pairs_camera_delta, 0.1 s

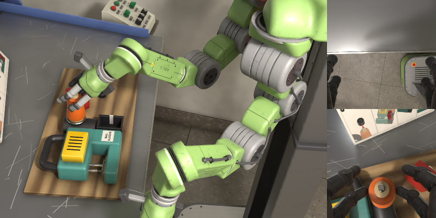R -264 -37 1322, -71 38 59, 28 -62 74, 61, tips 18 -38 147, 18 38 147, -18 29 145, -18 -29 145. L -40 291 1066, -26 72 64, 11 -64 76, 126, tips 18 74 147, 18 -74 147, -18 -74 147, -18 74 147. Base. Camera 1008, 6 -75 -66

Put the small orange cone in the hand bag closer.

R: position x=+0 y=-1 z=+0 grip=+1 thumb thumb_x=+0 thumb_y=+0 thumb_z=+0 index index_x=+0 index_y=+1 index_z=+0 middle middle_x=+0 middle_y=+8 middle_z=+2 ring ring_x=+0 ring_y=-9 ring_z=+2 | L: position x=+0 y=+0 z=+0 | base forward=+0 left=+0 turn_left=+0.0
